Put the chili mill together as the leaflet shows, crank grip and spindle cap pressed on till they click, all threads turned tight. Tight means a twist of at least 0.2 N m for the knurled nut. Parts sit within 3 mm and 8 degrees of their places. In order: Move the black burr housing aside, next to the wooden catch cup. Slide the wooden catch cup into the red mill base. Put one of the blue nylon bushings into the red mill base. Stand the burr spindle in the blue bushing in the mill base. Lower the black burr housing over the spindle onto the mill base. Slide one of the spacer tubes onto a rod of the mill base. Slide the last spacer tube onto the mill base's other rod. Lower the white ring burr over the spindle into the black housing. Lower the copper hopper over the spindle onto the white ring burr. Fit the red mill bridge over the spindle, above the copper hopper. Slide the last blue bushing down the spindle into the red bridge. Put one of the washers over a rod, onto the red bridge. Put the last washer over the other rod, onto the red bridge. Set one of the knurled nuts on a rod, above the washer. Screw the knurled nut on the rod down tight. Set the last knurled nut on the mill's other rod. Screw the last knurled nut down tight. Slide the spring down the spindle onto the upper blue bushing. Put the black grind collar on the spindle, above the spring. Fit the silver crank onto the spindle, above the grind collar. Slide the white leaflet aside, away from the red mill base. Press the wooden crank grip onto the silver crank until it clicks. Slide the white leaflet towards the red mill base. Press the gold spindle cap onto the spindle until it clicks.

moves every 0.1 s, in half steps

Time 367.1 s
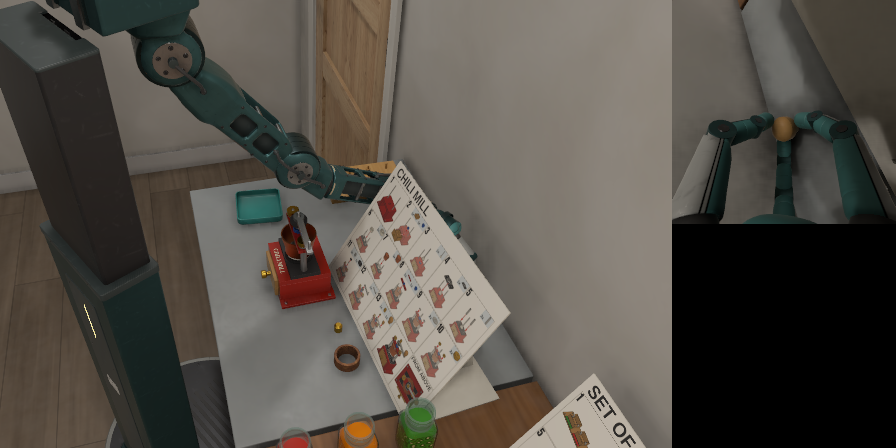C542 R581750485550572452448569549027t500478653i520511653m483510653e489687503

Ri486492493m512493494
R498496501
R497492503497500503500m511494495
R496492508494498507500
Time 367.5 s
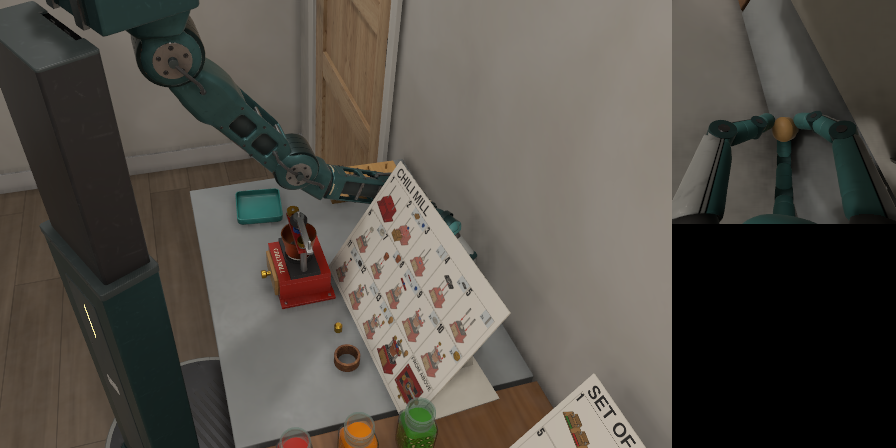C542 R581749485549572451447569549025t500479652i519511653m483510652e488688503

R497490510493498509500
R495490510491498510500
R495488510491498510500
R495488510492500512500
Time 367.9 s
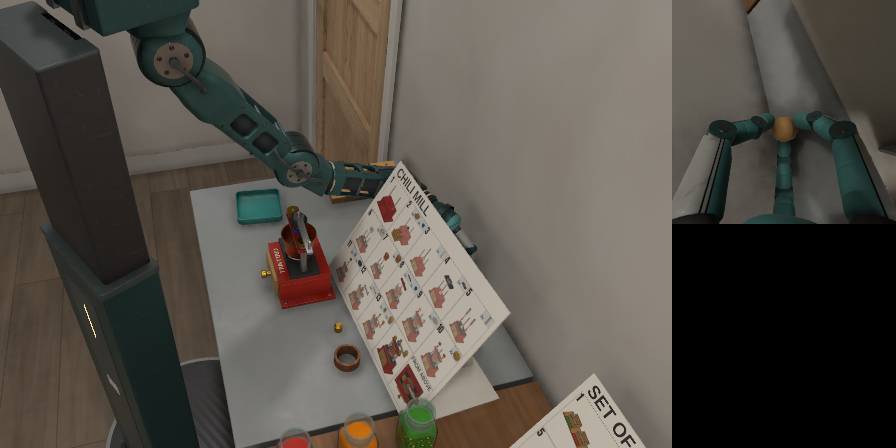C542 R580747488545572448441568544025t500479652i519511653m483510652e488687504

R494484513493500509500
R492478520496500506500
R487472528500500504500
R483466534499502503500
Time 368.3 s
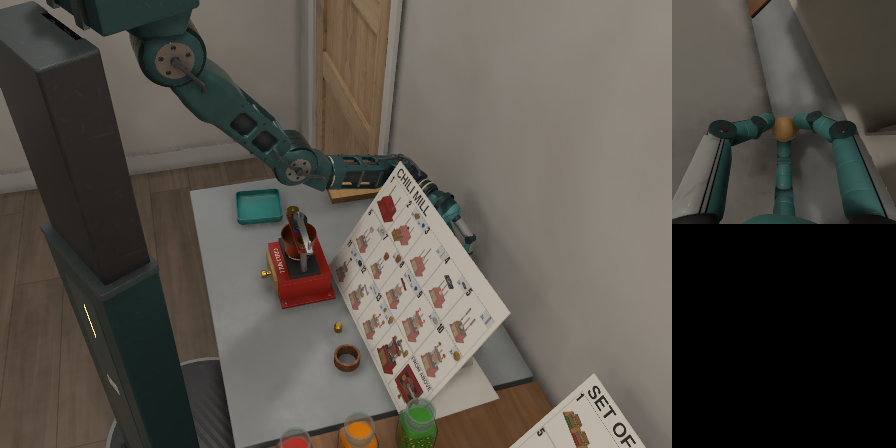C542 R578742492541573445438566541025t500479652i519511653m483510652e487688506

R481466539
R482466543i487491494
R483472545498500501500i487491494
R482478549i487491494
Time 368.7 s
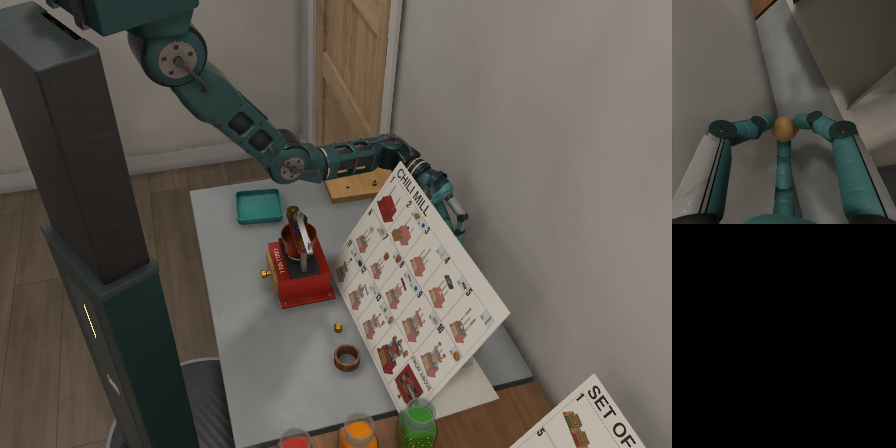C542 R574735501540572444438567541025t500479652i519511653m483510652e483689509

R483480551499502503500i487491493
R483480551497502503500i487491493
R483482551i487491493
R481486552i487491493
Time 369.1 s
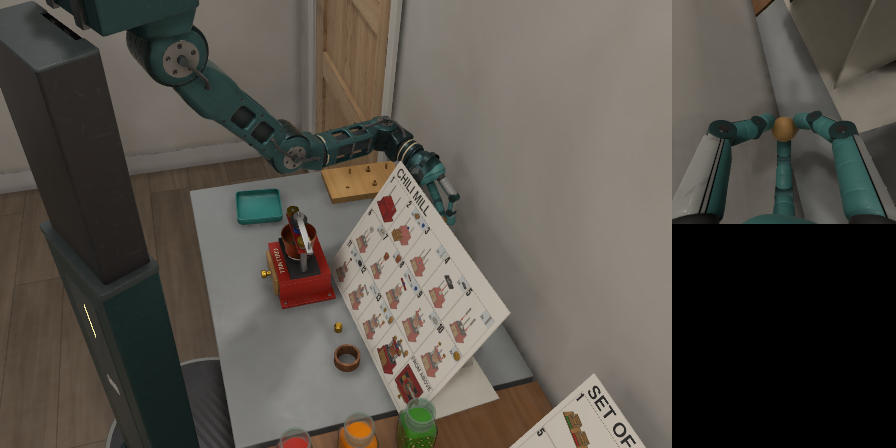C542 R570731512539572443437566540025t500479652i519511653m483510652e483687515

R482486549499502503500i488491493
R485488544i488491493
R490492531i488491494
R495496515i488490494m510494495
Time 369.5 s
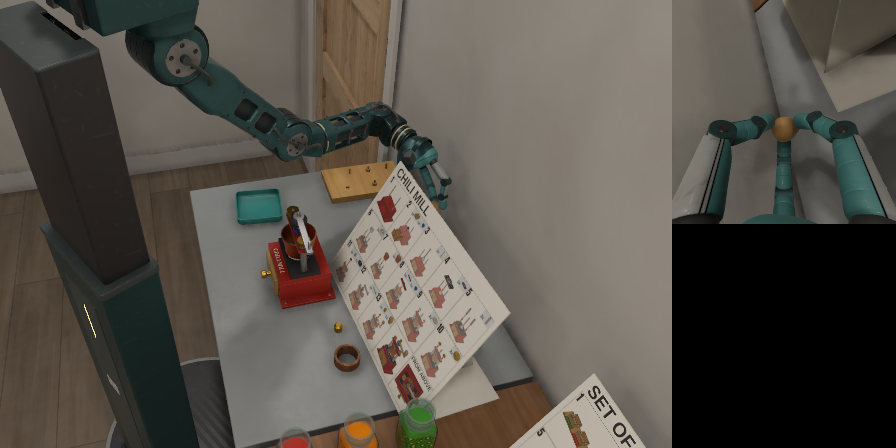C542 R566729521538572442437566540025t500479652i519511653m483510652e484684521

R499498503i488490494
Ri488490494
Ri488490493
Ri488490493
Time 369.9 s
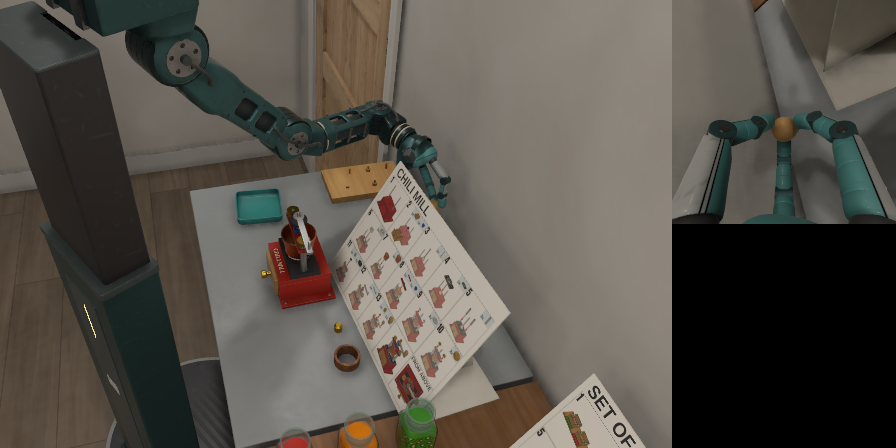C542 R566729521538572442437566541025t500479652i519511653m483510652e484684521

Ri488490493
Ri488490494
Ri488490494
R500500500i488490494
Ri488490493
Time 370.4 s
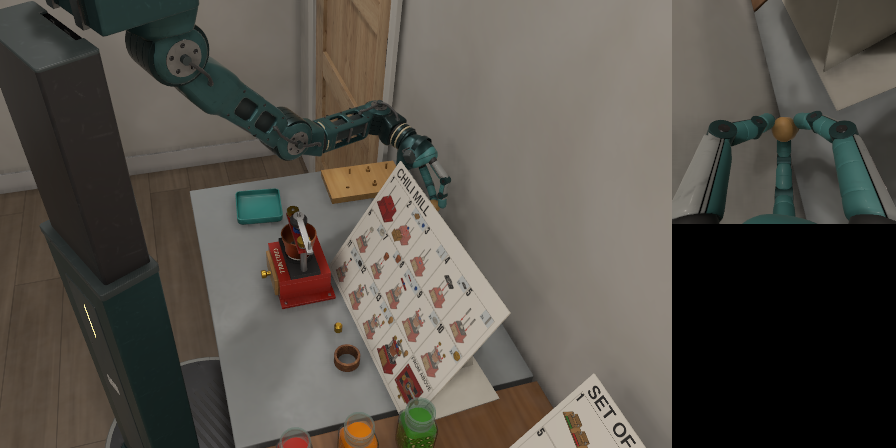C542 R566729521538572442437566541025t500479652i519511653m483510652e484684521

R486504509499500498500i488490493
R461508527502500495500i488490493
R430516537505498492500i488490494
R401524533507500489500i488490494
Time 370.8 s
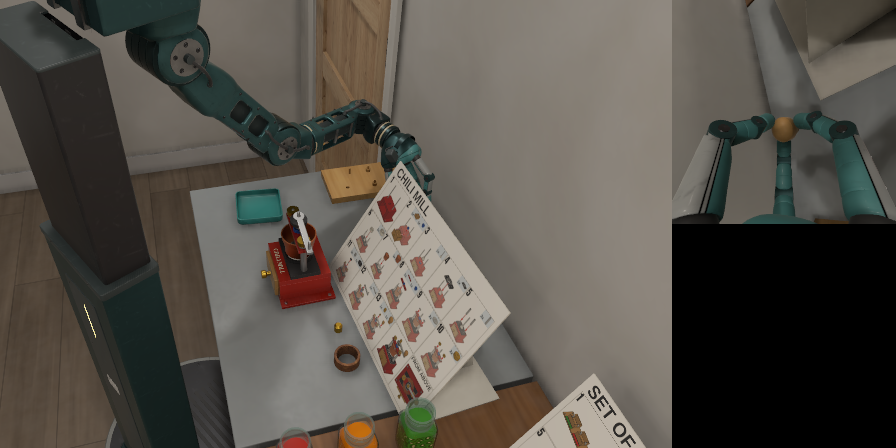C542 R556731527541572444439568542025t500479652i519511653m483510652e477687521

R384530522508500488500t500511495i487489493m511493495
R379532509510500488500t500513495i486488492m513492494
R388540497512500487500t500514494i484487491m514492493
R402550490511500489500i483486490m515491492
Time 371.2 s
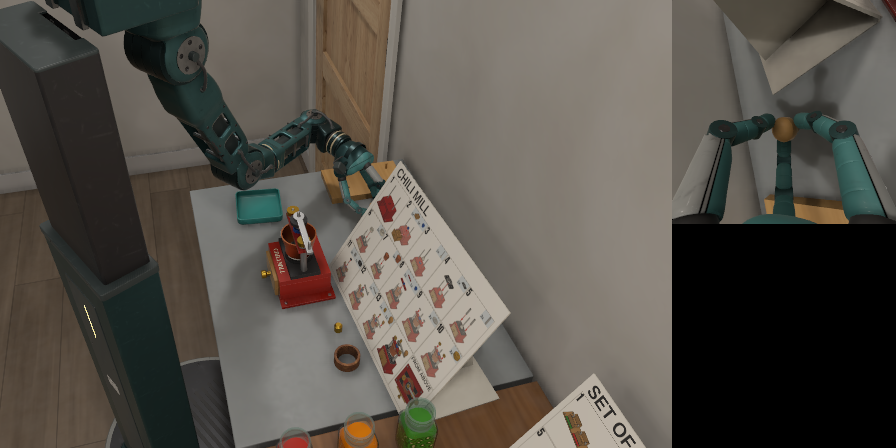C542 R531739529549572450446570547024t500479652i519511653m484510652e459698513

R429552488508502493500i483486490
R464548490i483486490
R490540495i483486490
R497528499t500510496i488489493m509495496
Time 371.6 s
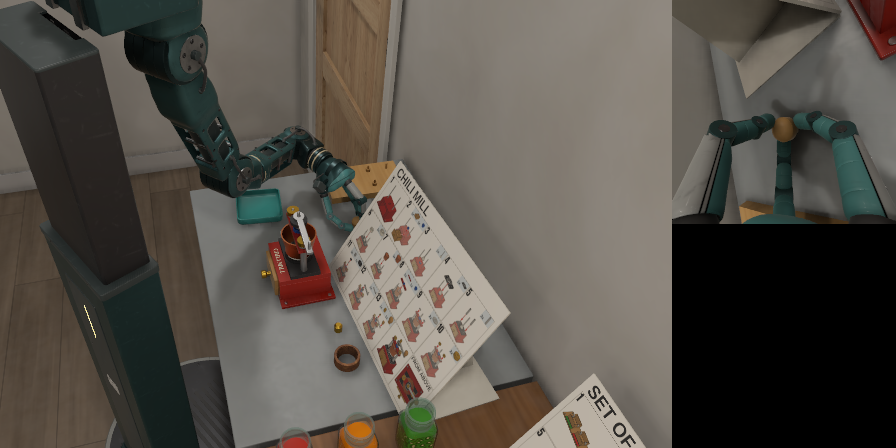C542 R524748527550572452448570549024t500479652i519511653m484509652e454700509

R500516500i488489493
Ri488489493
Ri488489493
R500500500i488489493
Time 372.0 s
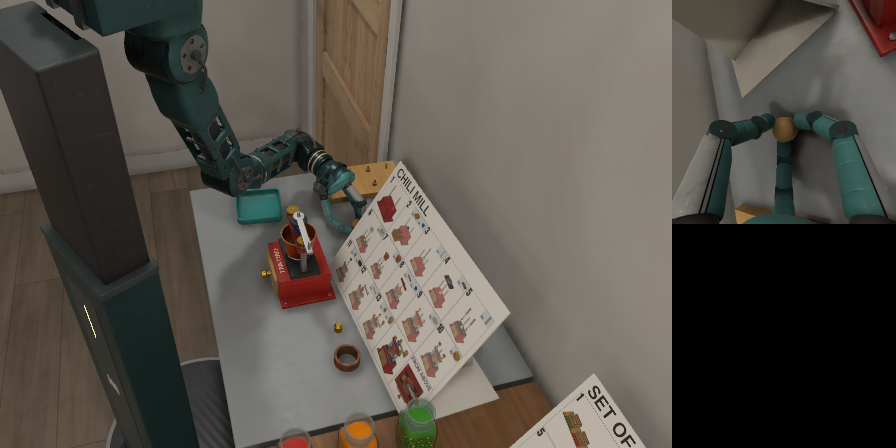C542 R524750527550572452448569549025t500479652i519511653m483510652e454700509

Ri488489493
Ri488489493
Ri488489493
Ri488489493
Ri488489493
Ri488489493
Ri488489493
Rt500506498i494494497m505497498
Rt500501500i499500500m501500500
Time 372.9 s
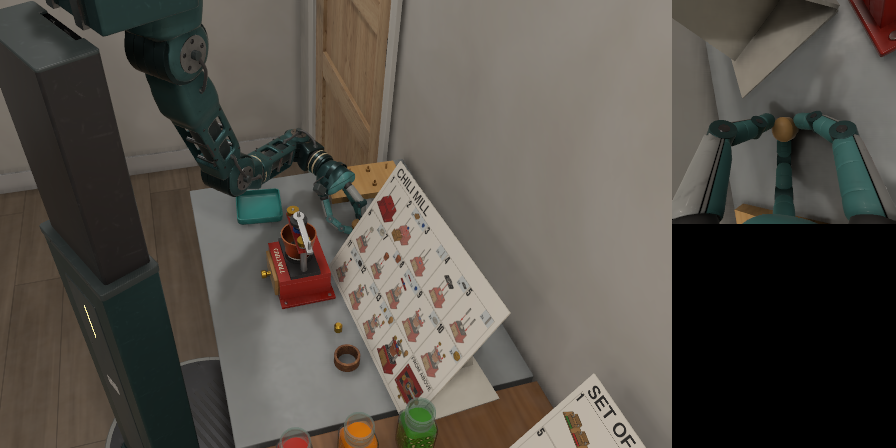C542 R524750527550572452448569549026t500479653i519511653m483510653e454700510

Rt500499500i501500500m499500500
Rt500498500i501501500m499501500
Rt500498499i502501499m498501499
Rt500498500i502501500m498501500
Rt500496500i504502500m495503500
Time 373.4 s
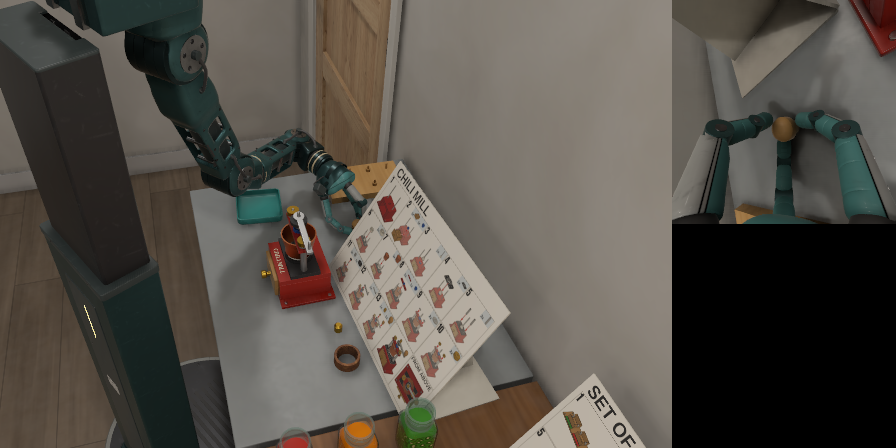C542 R524750527550572452448569549031t500476653i522512653m481511652e454700510

Ri503502500m495503500
Ri502501500
hold
R496490506
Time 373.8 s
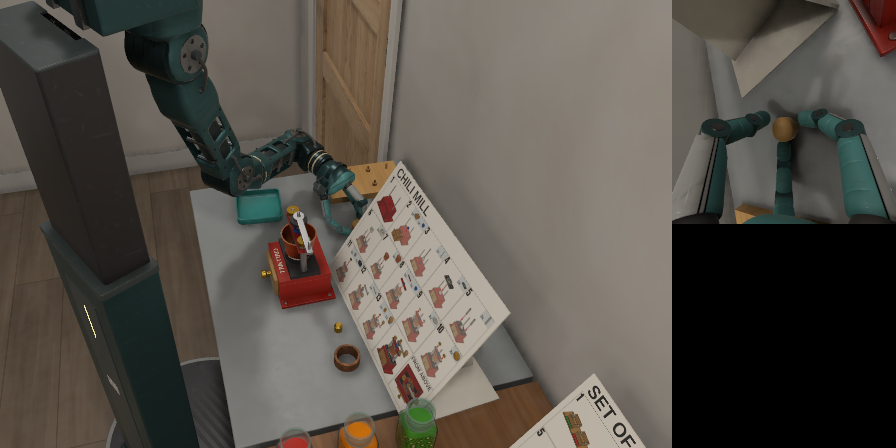C542 R524750527550572452448569549039t500472653i524514653m476514652e454700510

R487474518
R484462525
R485458523501500502500
R493458509505504507500
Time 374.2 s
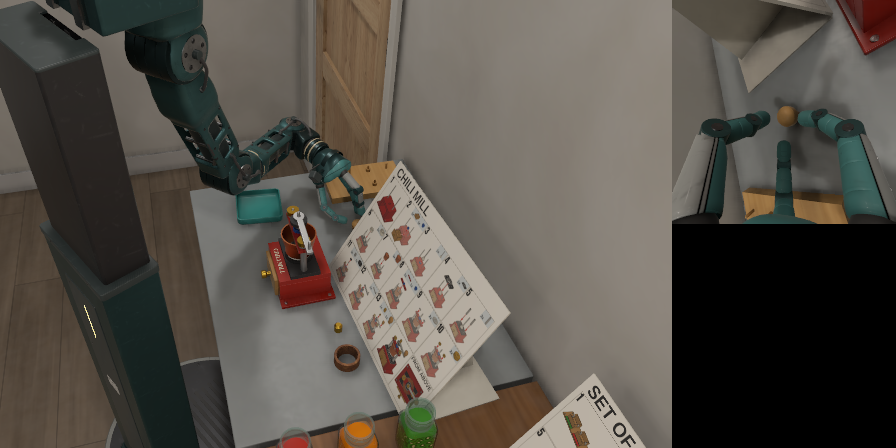C542 R521743531550572452447569550039t500472653i524514653m476514652e453700510

R503458490511508517500
R510464481514508520500
R508476482513506518500
R504486488509504514500
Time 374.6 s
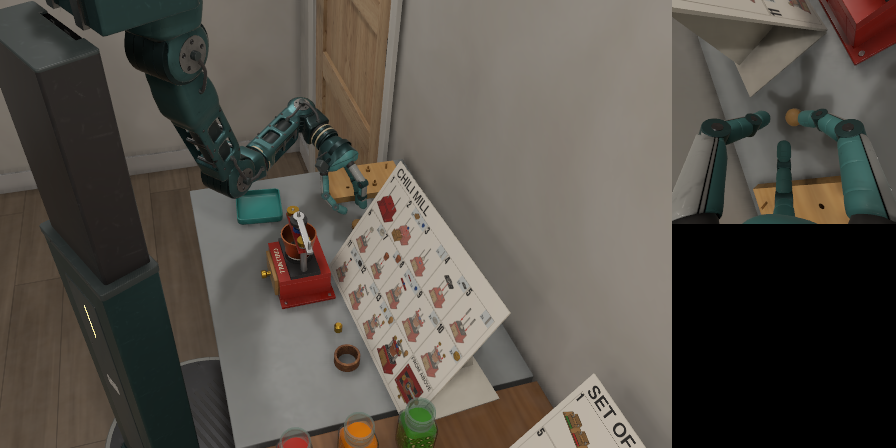C542 R522736529537582457442557558039t500472653i524514653m476514652e455700508

R502494495
hold
hold
hold
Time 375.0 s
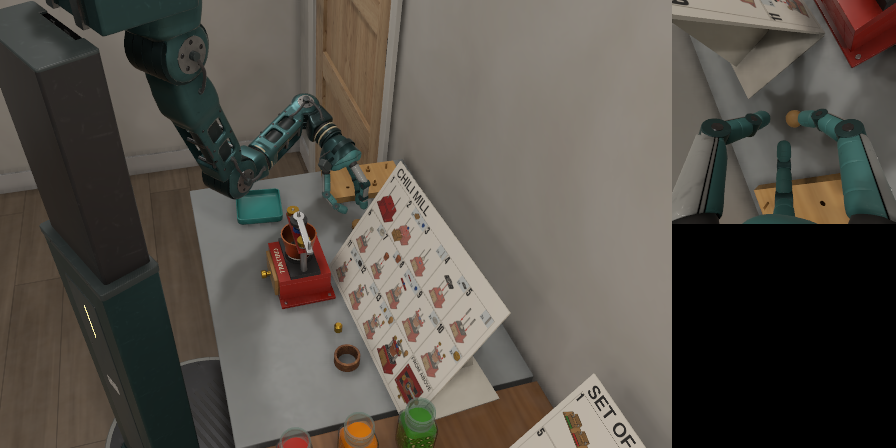C542 R522735528534584458441554560039t500472653i524514653m476514652e455700508

R500492500e500492500
R500476500e500478500
R500462500e500464500
R500450500e500458500
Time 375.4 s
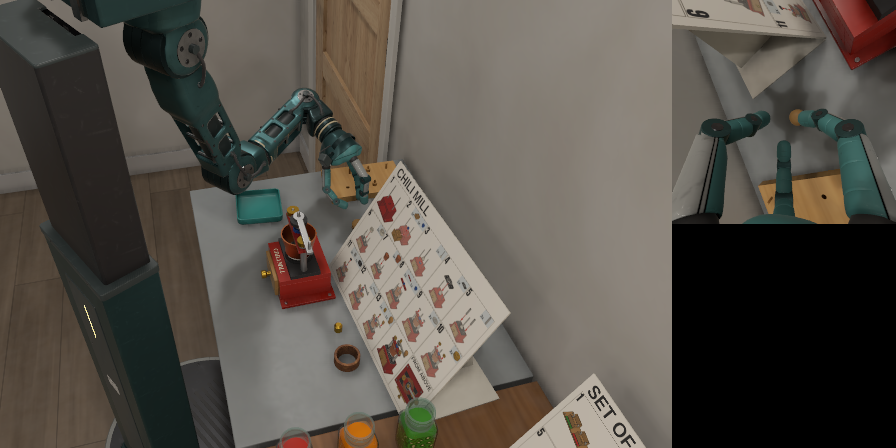C542 R522730528535584458441554559039t500472653i524514653m476514652e455696508

R499448498e500458500
R499456498e500458500
R500460500e500458500
R500458500e500458500
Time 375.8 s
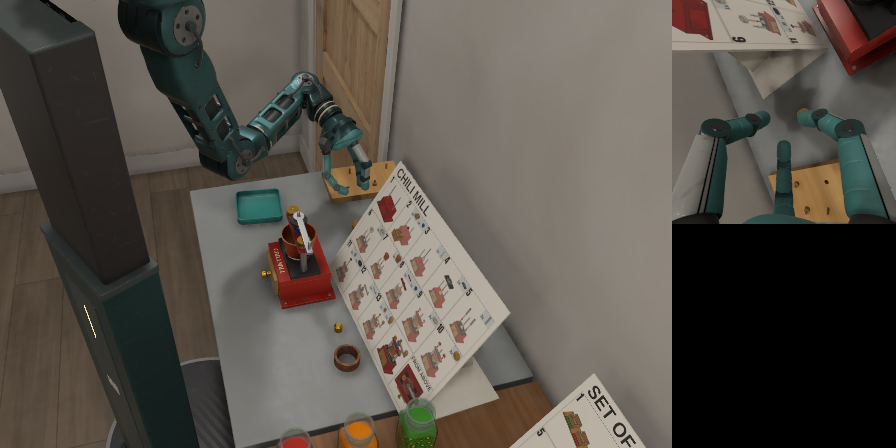C542 R522720528535584458441554560039t500472653i524514653m476514652e455687508

R500460500e500458500
R500462500e500458500
R500470500e500458500
R500484500e500474500
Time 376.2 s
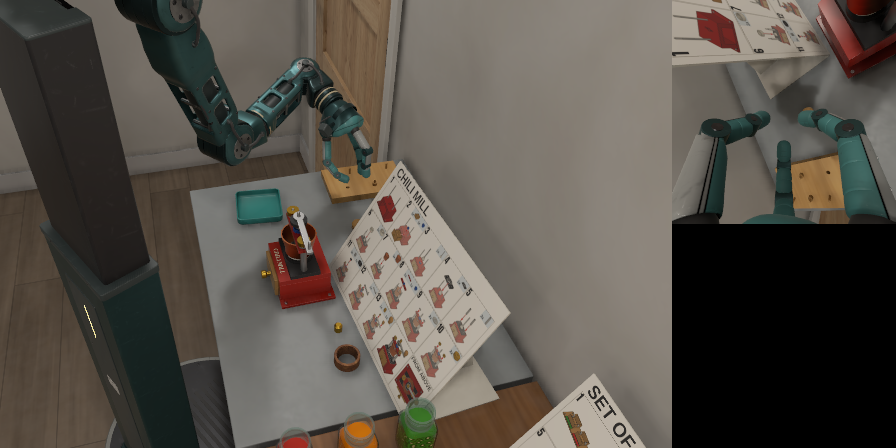C542 R522712528535584458441554560039t500472653i524514653m476514652e455678508

hold
hold
hold
hold
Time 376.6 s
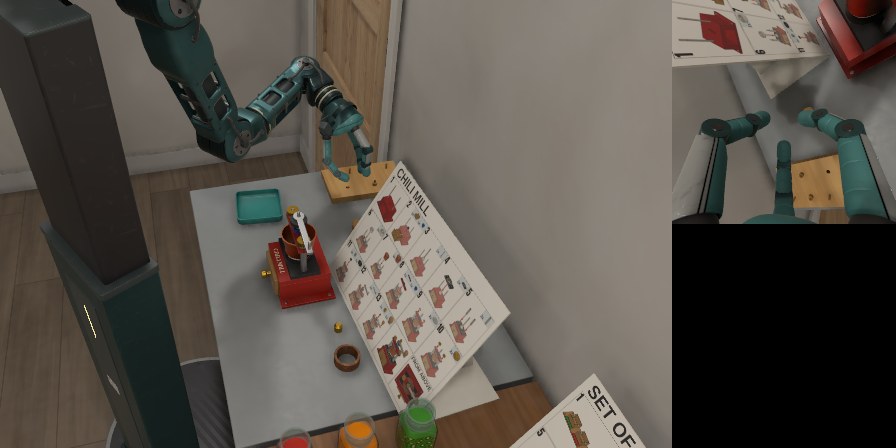C542 R522712528535584458441554559039t500472653i524514653m476514652e455677508

R506514493512504510500
R512532487526508522500
R515556484538510533500
R516576485548512537500
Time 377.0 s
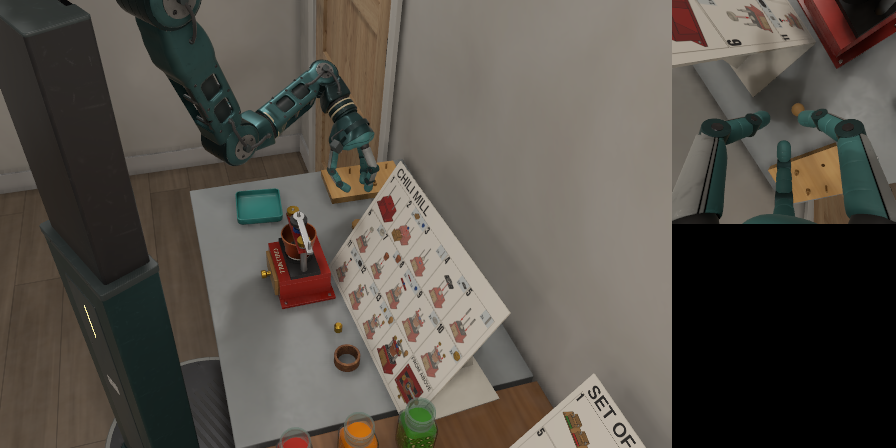C542 R524721526516596476437529572039t500472653i524514653m476514652e458677506

R512590491549514533500
R507592497543514522500
R501576502526508512500
R498552501510502505500
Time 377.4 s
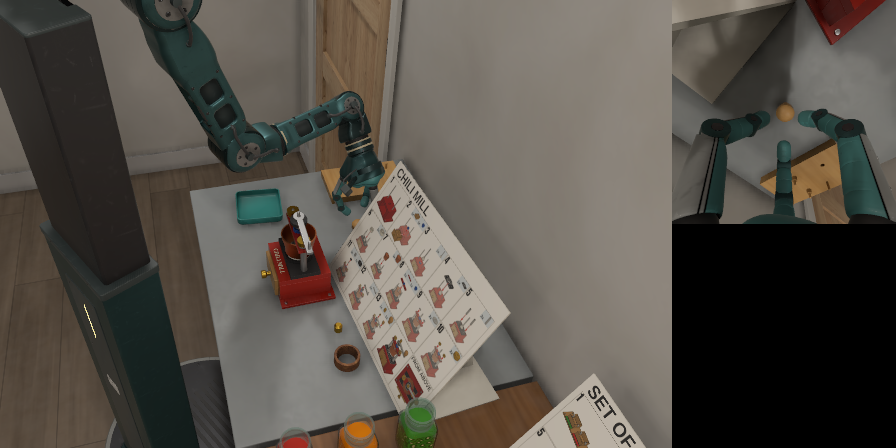C542 R525739526499600500441500580039t500472653i524514653m476514652e462677501

R498526501
hold
R500500500499500498500
hold
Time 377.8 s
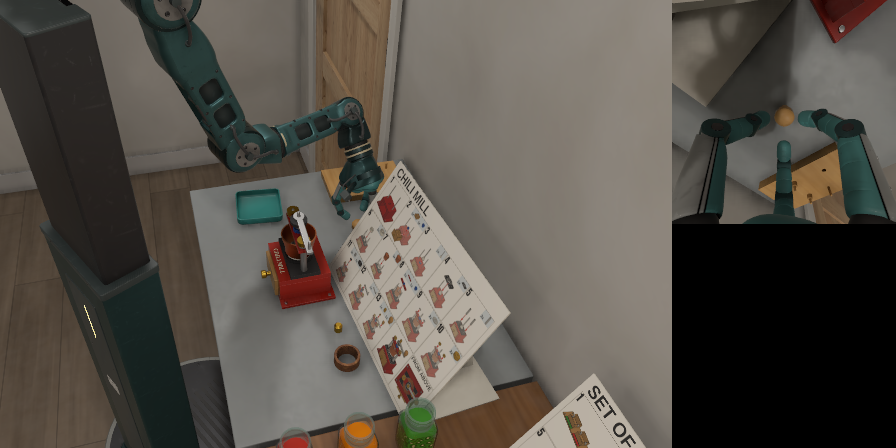C542 R525741526500600500441500581039t500472653i524514653m476514652e462677501

hold
hold
hold
R500518500
R500536500
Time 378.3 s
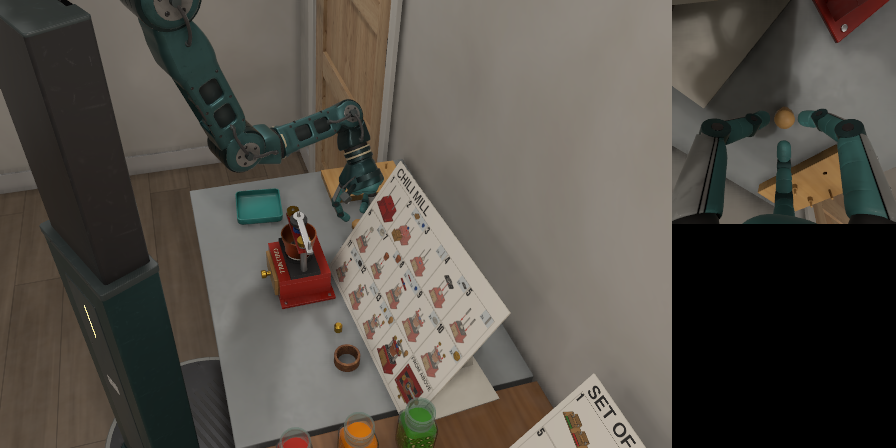C542 R525744526500600500441500581039t500472653i524514653m476514652e462677501

R500542500
R500536500
R500522500
hold
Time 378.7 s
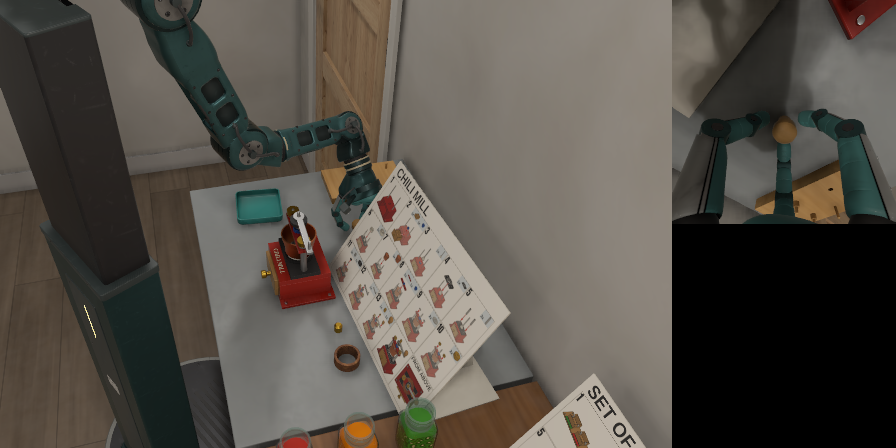C542 R525750526500600500441500581039t500472653i524514653m476514652e463676502

hold
hold
Rt500504500i497498500m502499500
Rt500506500i495497500m504498500
Rt500506500
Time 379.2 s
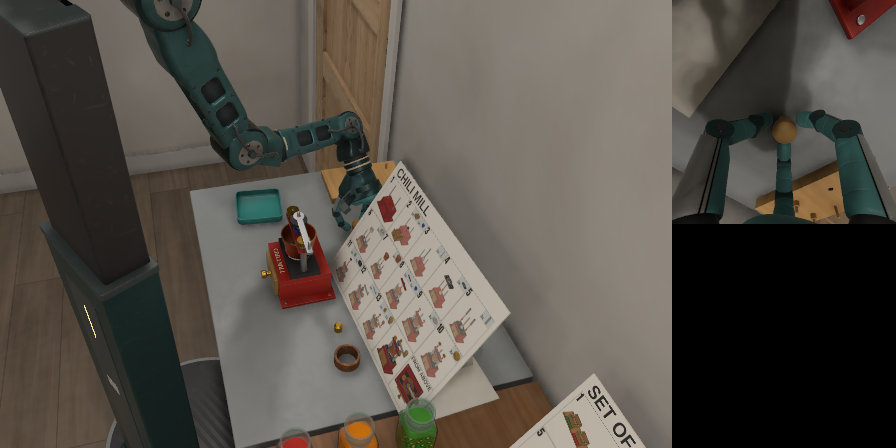C542 R525750526500600500441500581032t500477653i521512653m478513652e463676502

Rt500506500i495497500m504498500
Rt500506500i495497500m504498500
Rt500506499i495497499m504498500
Rt500502499i498499499m501499500
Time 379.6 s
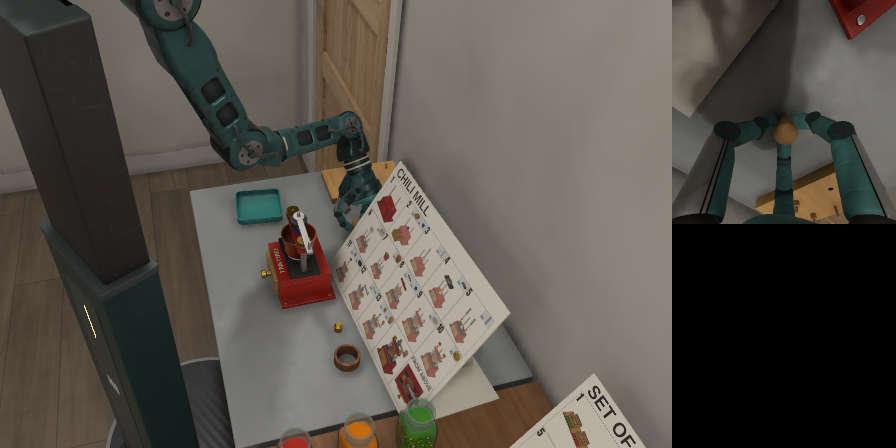C542 R525750526500600500441500581025t500481653i518510653m481511653e463676502

Rt500510495i487492493m512493494
Rt500519490i476486485m523487486
Rt500525486i469482478m530483479
R500496500m528484480
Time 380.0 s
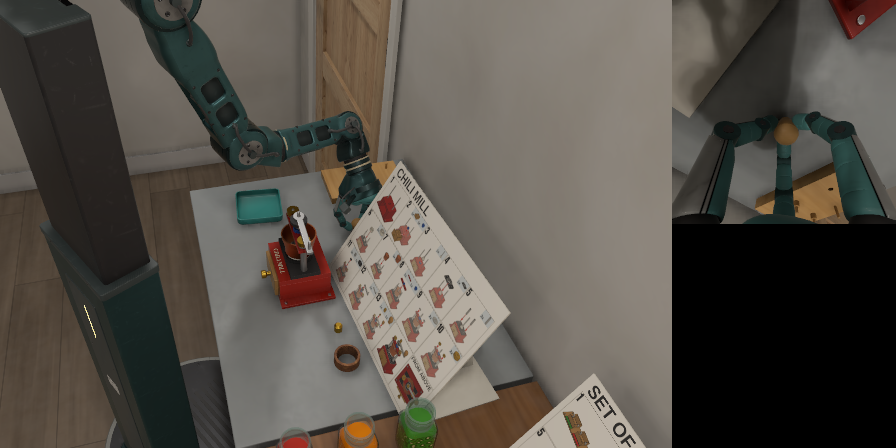C542 R525750526500600500441500581021t500484652i517510652m483510651e463676502

R507478502499498498500t500523487m527484482
R517456504499496496500i469482478
R529438508498494494500m527485482
R540426511495494493500
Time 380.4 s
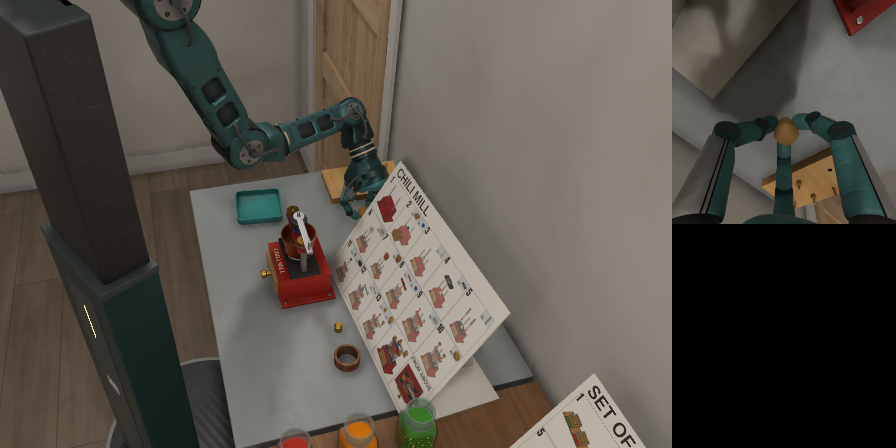C542 R529739527503600499438503579021t500484652i517510652m483510651e463676502

R547414512495492491500
R548402510495492491500
R544392505495492491500
R540388500494492489500
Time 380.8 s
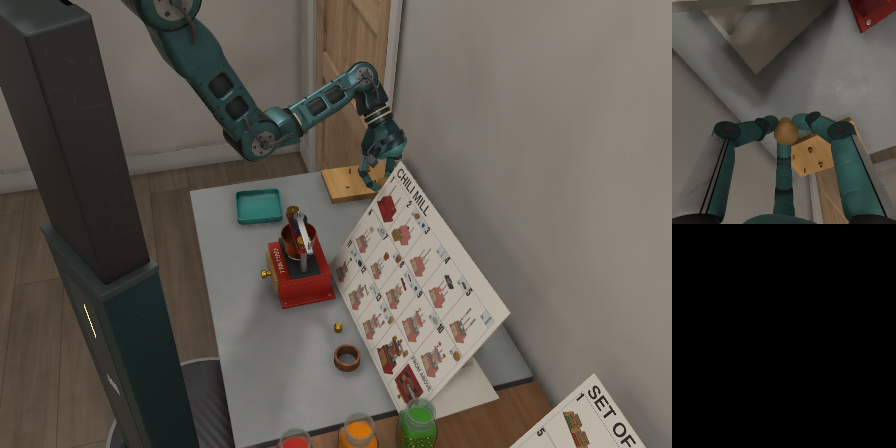C542 R540718529510599495434510575021t500484652i517510652m483510651e469674506

R532386494495494491500
R524384489495496493500
R516384479498496494500
R508386469500496496500
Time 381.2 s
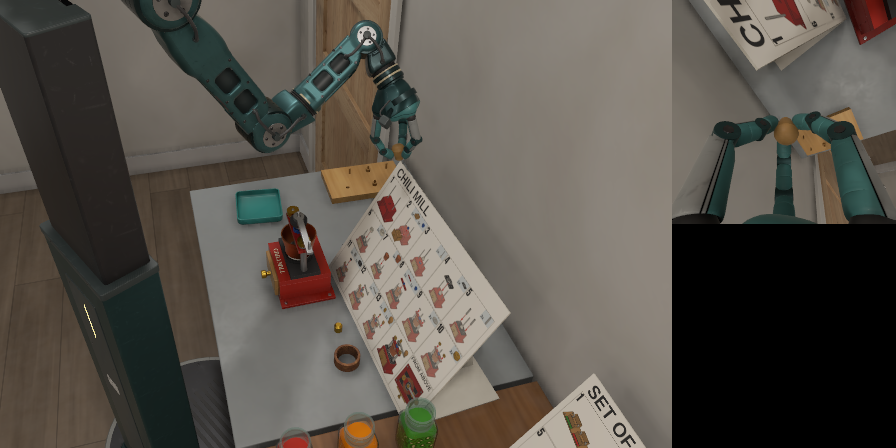C542 R544693526516598494432516572021t500484652i517510652m483510651e474670509

R493396452502496499500m527486482
R479416433507494506500m527486482
R465468419512490515500m527486482
R456518412517488523500m527486482
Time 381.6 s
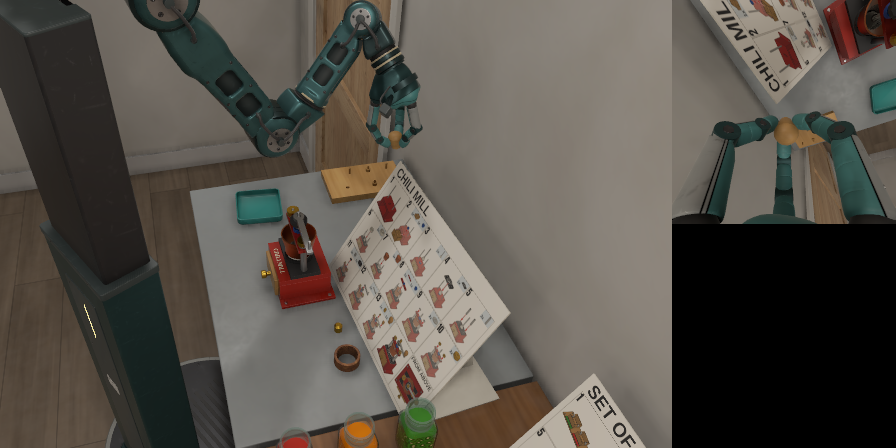C542 R539680511510600502427506568021t500484652i517510652m483510651e478670505

R450554423519490527500m527486482
R451566444518494525500i469482477m527486482
R463560469513496517500m527486482
R474546486506498511500m527486482
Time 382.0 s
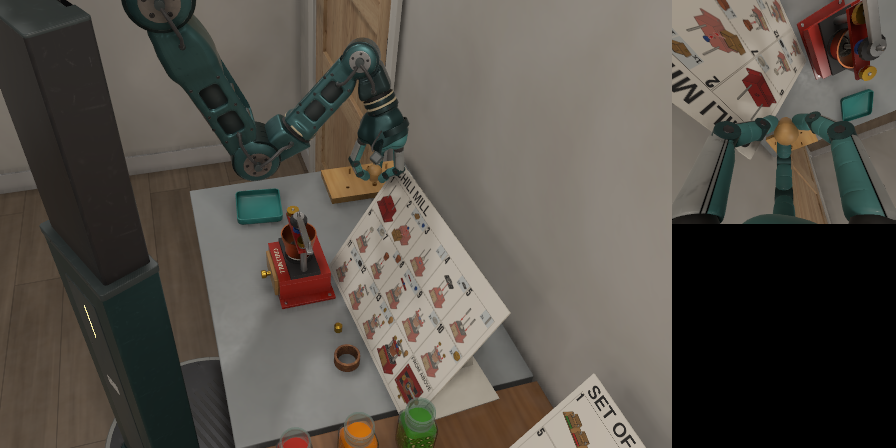C542 R530692501494599513425487564021t500484652i517510652m483510651e471675493

R486526497502500506500i469482478m528486483
Rm528487482
Rm528487482
Rm528487483
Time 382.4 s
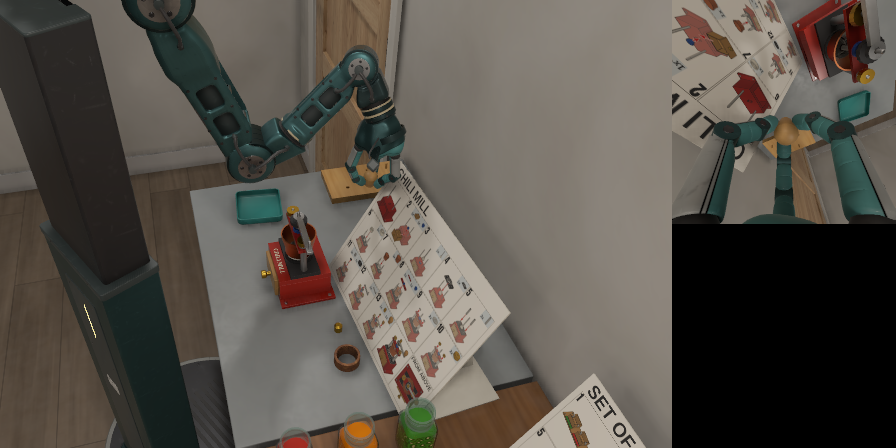C542 R528695500492599514425485565021t500484652i517510652m483510651e469676492

Rm528487483 B499500500
Rm528487483 B491500500
Rm528487483 B477500500
Rm528487483 B461500500
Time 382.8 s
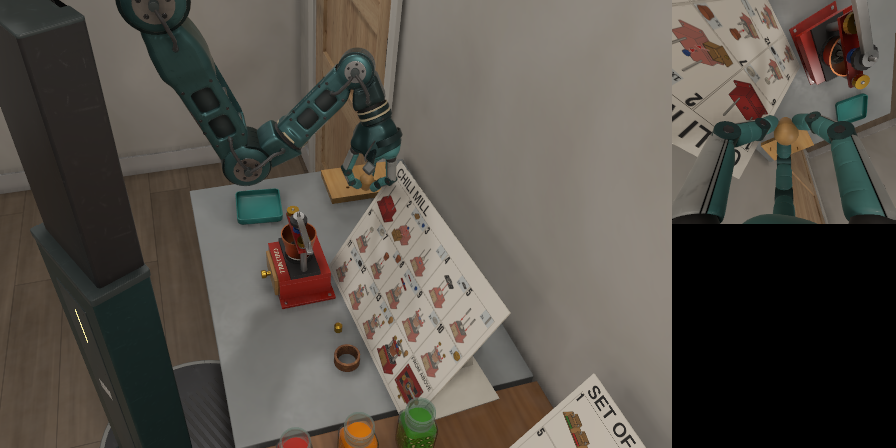C542 R525695497492599513425485565021t500484652i517510652m483510651e466676489

R490494491502500499500t501522487m528487483 B451500499
Rt501522487m528487483 B447500499
Rt501522487m528487482 B449500499
Rt501522487m528487482 B457500500
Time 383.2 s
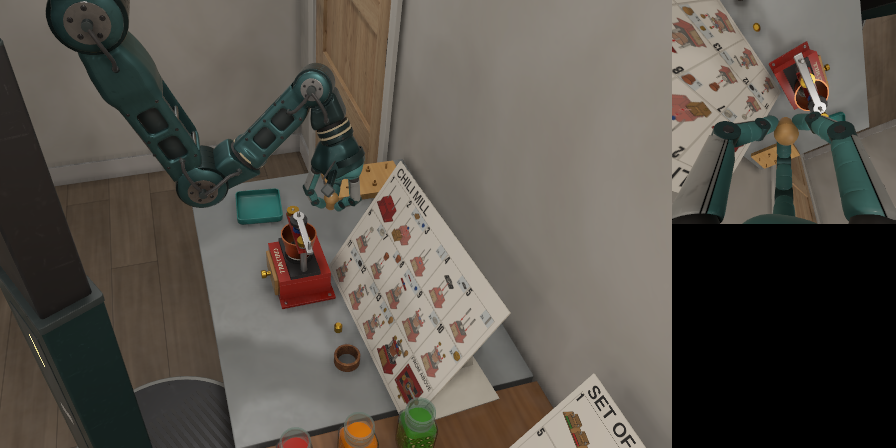C542 R507694480493599514425485565021t500484652i517510652m483510651e450676474

Rm528487483 B471500500
Rm528487483 B488500500
Rt501522488m528488483
Rt501522488m528488483
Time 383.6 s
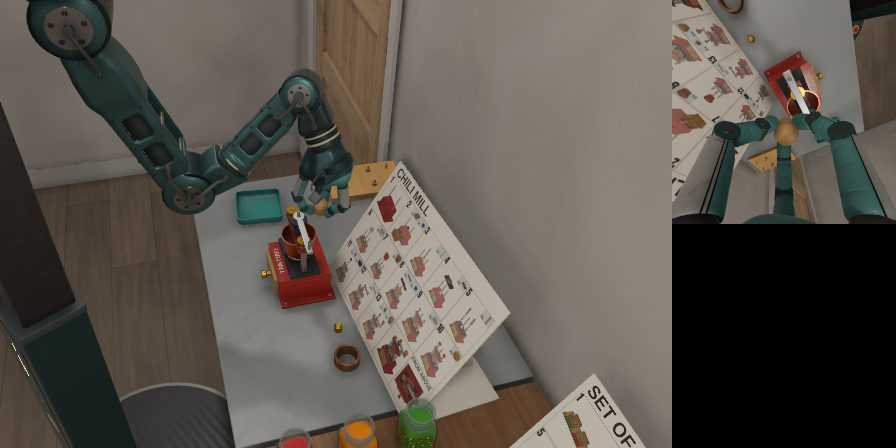C542 R504694477492599514425485565021t500484652i517510652m483510651e445676469

Rt501522488m528488483
Rt501522488m528488483
Rt501522488m528488483
Rt501522488m528488483
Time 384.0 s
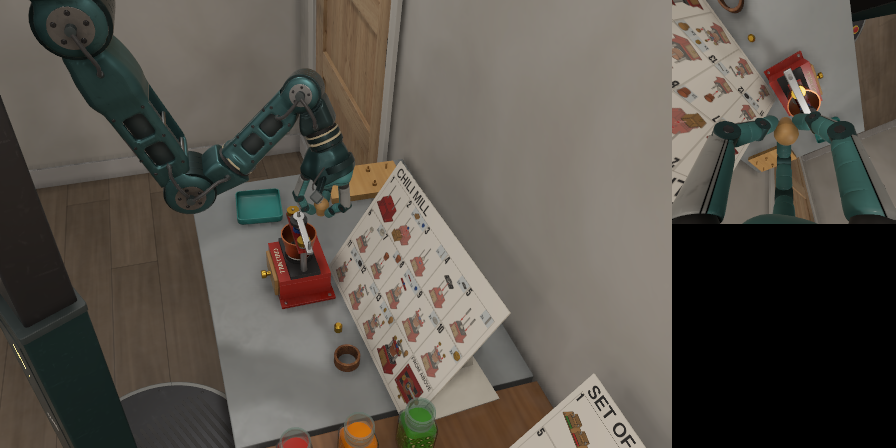C542 R504694477492599514425485565021t500484652i517510652m483510651e445676469

Rt501522487m528488482
Rt501522487m528488482
Rt501522488m528488483
R499500496t501522488m528488483
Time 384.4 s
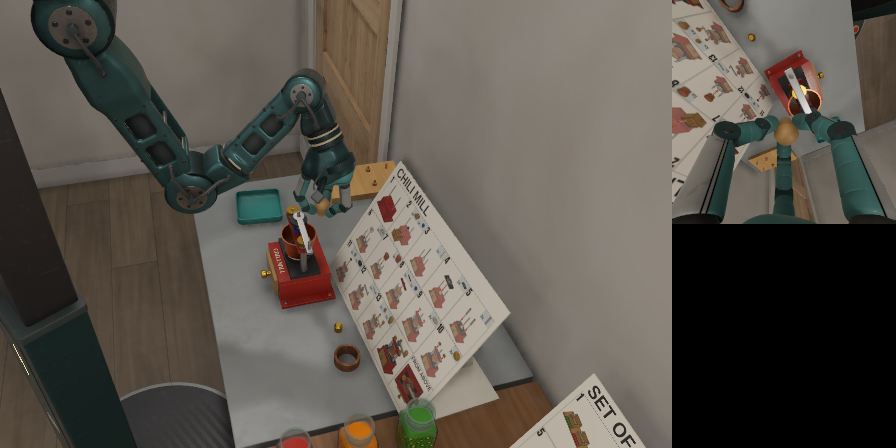C542 R504695477492599514425485565021t500484652i517510652m483510651e445676469

R489498476499494498500t501522488m528488483
R481500456500486496500t501522488m528488483
R475508445499482492500t501522488m528488483
R473516446497484493500t501522488m528489483
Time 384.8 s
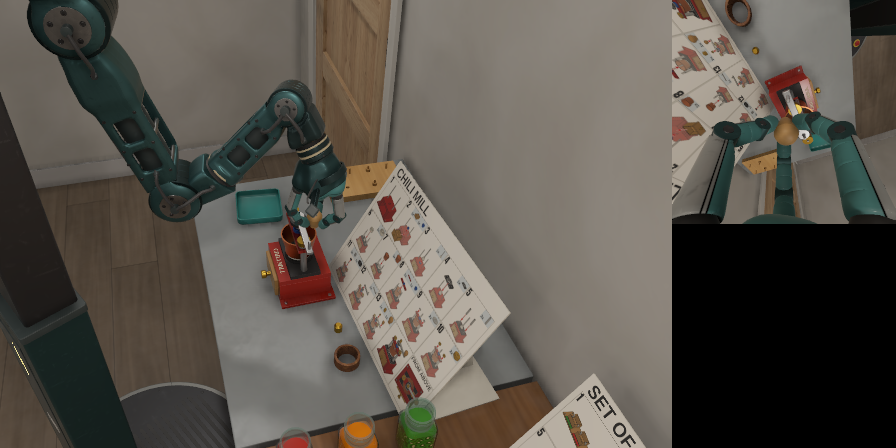C542 R500696468495599513419488557021t500484652i517510652m483510651e440678466

R482524468499490496500t501522488m528489483
R492528490499496498500t501522488m528489483
R498520501t501522488i469482477m528489483
Rt501522488m528489483
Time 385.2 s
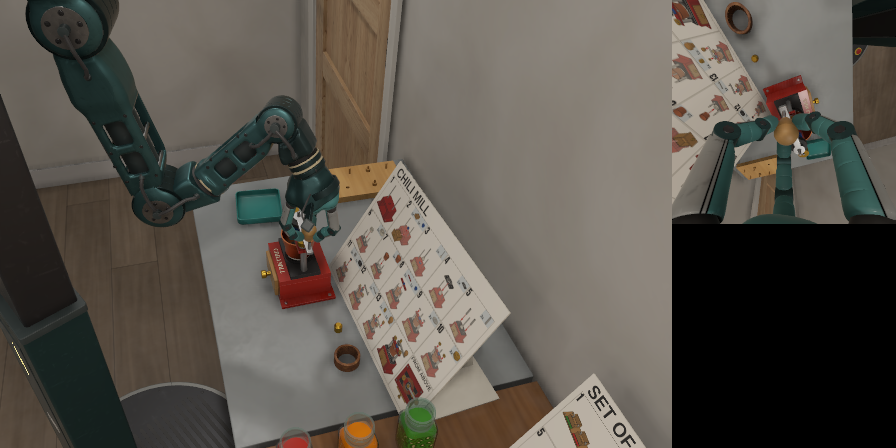C542 R499700465496599512417490555021t500484652i517510652m483510651e433679464

Rt501522488m528489483
Rt501522488m528489483
Rt501522488m528489483
Rt501522488m528489483
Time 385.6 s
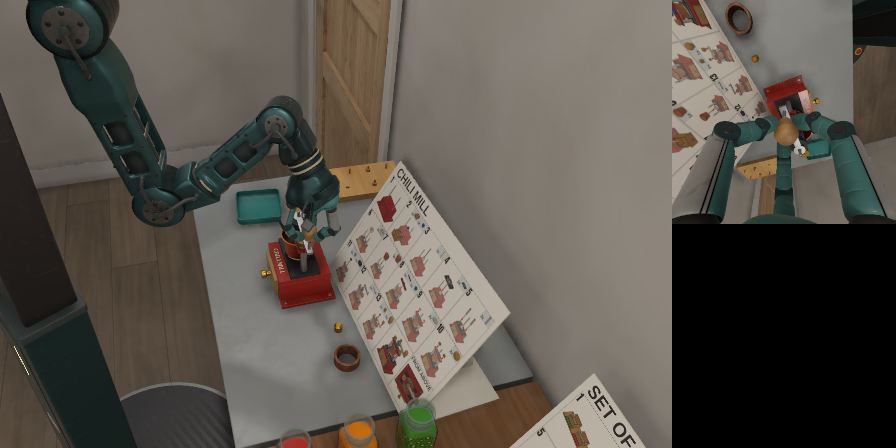C542 R499700465496599512417490555021t500484652i517510652m483510651e433679464

Rt501522488m528489483
Rt501522488m528489483
Rt501522488m528489483
Rt501522488m528489483
R502500499t501521488m528489483
R502504499501500502500t501521488m528489483
R504506499503500503500t501521488m528489483
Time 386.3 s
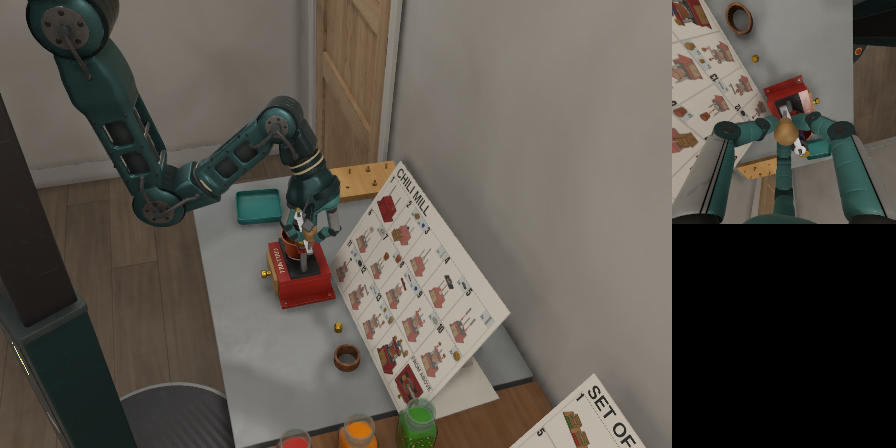C542 R499700465495599512417489555021t500484652i517510652m483510651e433679464

R504508499t501521488m528490483
R502508499t501521488m528490483
R500510500t501521488m528490483
R498510501t501521488m528490483
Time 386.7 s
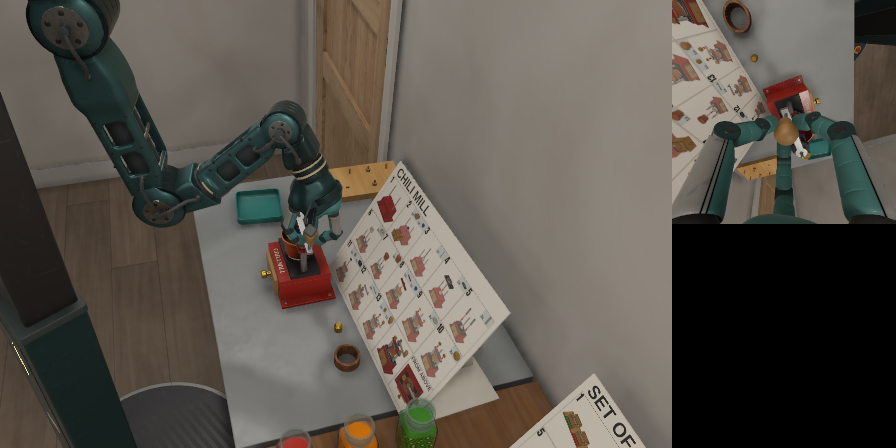C542 R499702465494599513417488554021t500484652i517510652m483510651e433679464

Rt501521488m528490483
Rt501521488m528490483
Rt501521488m528490483
Rt501521488m528490484
Rt501521488m528490484
Rt501521488m528490484
Rt501521489m528490484
Rt501521489m528490484
